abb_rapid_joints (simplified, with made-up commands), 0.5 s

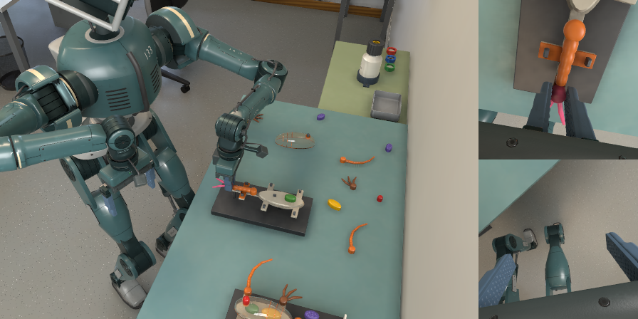R joints 125 55 -116 132 -73 81 -109, 329 -203 168, 0 -1 -100, 0 -100 1, 110. L joints 75 23 -78 101 78 -98 100, 425 49 78, -1 -1 -100, 42 -91 0, 17. Torso joints 365. Base. Camera 997 -569 1014, -46 53 -71, 75 66 1
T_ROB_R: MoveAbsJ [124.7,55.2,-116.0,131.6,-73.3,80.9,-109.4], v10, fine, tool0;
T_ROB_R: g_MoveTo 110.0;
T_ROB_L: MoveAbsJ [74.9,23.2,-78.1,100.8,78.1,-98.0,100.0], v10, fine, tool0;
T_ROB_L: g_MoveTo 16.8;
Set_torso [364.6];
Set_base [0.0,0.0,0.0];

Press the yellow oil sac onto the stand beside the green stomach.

T_ROB_L: MoveAbsJ [75.3,23.1,-77.8,100.8,78.6,-98.6,100.1], v10, fine, tool0;
T_ROB_L: g_MoveTo 31.8;
Set_base [0.1,0.0,0.0];
